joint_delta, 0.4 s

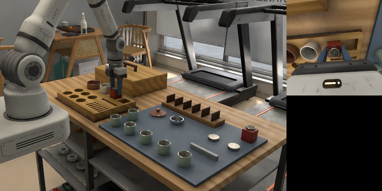R joints -9 32 119 0 29 11, 511 76 68, 0 0 -100, -3 -100 0, 43. Torso joints 504. Base. Camera -321 -987 554, 64 68 -35, 73 -68 2

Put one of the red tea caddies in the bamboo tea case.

R500511500500488500494
